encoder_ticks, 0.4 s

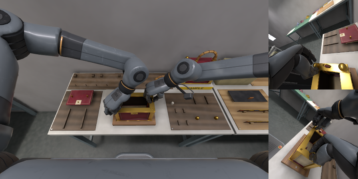R joints 96 78 -122 120 -43 27 107, 393 -88 926, 0 1 -100, 0 100 1, 0, tips 17 37 123, 24 55 125, 6 52 123, -14 42 57. L joints 95 42 -102 106 -70 96 22, 348 87 935, 0 0 -100, 58 -82 0, 20, tips 18 -29 123, 25 -67 125, 6 -65 124, -14 -43 57. Torso joints 662. Base. Head 0 55. Camera 122 0 1406, 57 0 -82, 0 -100 0
3139,2931,664,3419,1558,2351,3266,0,17,37,123,24,55,125,6,52,123,-14,42,57,3134,2526,882,3251,1247,3143,2293,20,18,-29,123,25,-67,125,6,-65,124,-14,-43,57,662,0,0,2048,2047,2674

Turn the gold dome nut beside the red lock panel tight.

3139,2930,662,3418,1555,2351,3267,0,25,75,103,22,29,111,6,32,109,-13,42,57,3075,2668,883,3239,1438,2994,2637,24,17,-27,124,25,-68,125,6,-67,124,-13,-40,66,660,0,0,2048,2049,2674
